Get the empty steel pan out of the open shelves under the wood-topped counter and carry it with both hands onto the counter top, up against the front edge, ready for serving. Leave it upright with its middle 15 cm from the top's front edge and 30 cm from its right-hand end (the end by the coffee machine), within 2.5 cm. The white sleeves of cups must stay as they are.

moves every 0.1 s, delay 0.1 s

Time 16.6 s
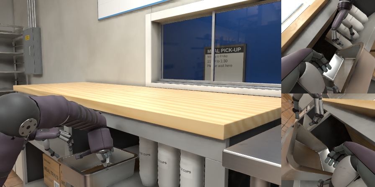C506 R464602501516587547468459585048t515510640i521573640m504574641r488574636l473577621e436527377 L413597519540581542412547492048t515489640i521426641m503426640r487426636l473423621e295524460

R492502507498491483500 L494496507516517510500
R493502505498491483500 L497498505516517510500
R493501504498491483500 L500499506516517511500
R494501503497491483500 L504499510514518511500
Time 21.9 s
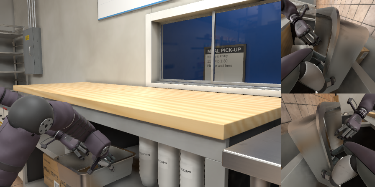C506 R468612508548572549429500570000t517536639i525548640m504548641r487547636l473546621e436528387 L427612549549572549429500571000t517465640i529453641m504453639r487454636l473454621e326526488

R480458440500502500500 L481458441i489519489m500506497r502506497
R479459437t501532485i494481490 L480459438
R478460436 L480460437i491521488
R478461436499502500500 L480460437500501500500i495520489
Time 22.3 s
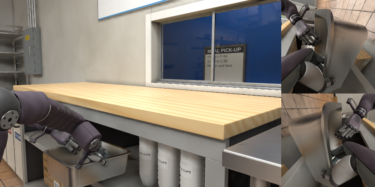C506 R462599489549572549429499571000t518536639i524548640m504548641r487546636l473546621e423522368 L421599531550572548430500572000t516464640i522452641m504453639r488454636l473454621e312522474

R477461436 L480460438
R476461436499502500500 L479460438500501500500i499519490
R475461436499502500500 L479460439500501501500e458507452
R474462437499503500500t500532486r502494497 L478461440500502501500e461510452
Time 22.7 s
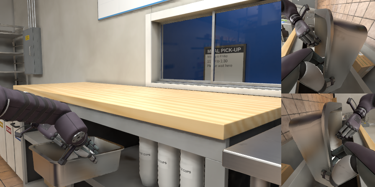C506 R455587469550572549430500572000t518536639i524548640m504548641r487547636l473546621e405521350 L415587511551572548431500573000t519465640i526453640m504453639r488455636l473454621e297523459

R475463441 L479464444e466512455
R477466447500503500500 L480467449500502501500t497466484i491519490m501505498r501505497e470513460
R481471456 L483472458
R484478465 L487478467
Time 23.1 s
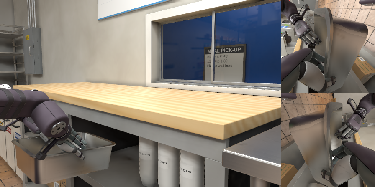C506 R448577452551572548432499573000t517536639i524548640m504548641r487547636l473546621e387526336 L409576495551572547433500574000t519465640i524453641m504453639r488455636l473454621e287527446

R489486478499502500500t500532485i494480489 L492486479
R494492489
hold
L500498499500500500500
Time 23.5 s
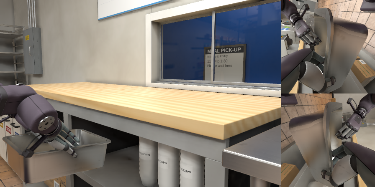C506 R446573446551572547433500574000t517536639i524548640m504548641r487547636l473546621e382529332 L407573490552572546433500575000t518465640i523453641m505453639r488454636l473454621e284528442

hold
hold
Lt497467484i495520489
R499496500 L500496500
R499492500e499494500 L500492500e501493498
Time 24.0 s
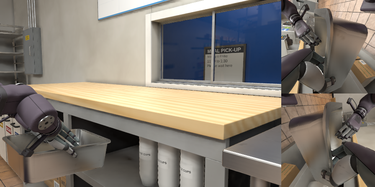C506 R446573446551572547433500574000t517536639i524548640m504548641r488546636l473546621e382529332 L407573489552572546434500575000t517465640i521453641m505453639r488454636l473454621e284528442

R499486500e500487500 L500486500i498519490e501487498
R500480501e500480500 L500480500e501479498
R500474500e500475501 L499474500e500475499
R500469500e499472501 L499469500e500473498
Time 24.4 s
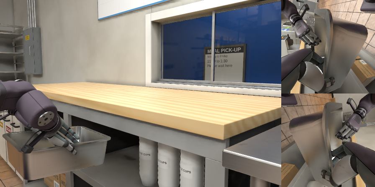C506 R446569446551572547433500574000t517536639i524548640m504548641r488546636l473546621e382524332 L407569490552572546434500575000t516465640i520453641m505453640r488454636l473454621e284523442

R500464500t499531485i495479488m500492496e498471501 L499464499e500471498
R500464500e498471501 L500464499e500471498
R500467500e498471501 L500466500e500471499
R500469500i500482491e499471500 L500469500e500471499
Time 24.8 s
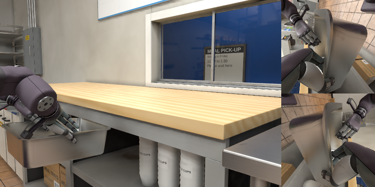C506 R446559446551572547433500574000t516536639i518548640m504548641r488546636l473546621e382515332 L407558489552572546434500575000t516465639i521453641m505453640r488454636l473454621e284515442

R499471500e499471500 L500471500e500471499
R499471500i498481490e499471500 L500471500e500471499
R500471499i490479488e498471500 L500470500e500471499
R500471500e499471501 L500470500e500471499
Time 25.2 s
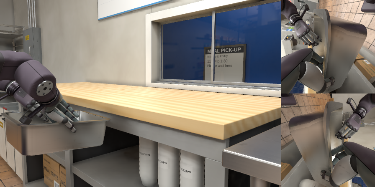C506 R446550446551572547433499574000t517535639i523548640m504547640r488546635l473546621e382506332 L407550490552572546434500575000t516465639i521453641m505453640r488454636l473454621e284505442

R500469500i497480489e499471501 L499470499e500471499
R500470500e499471501 L499471500e500471498
R500469500e498471501 L499470500e500471498
R500471500i499482491e498471500 L500471500e500471499
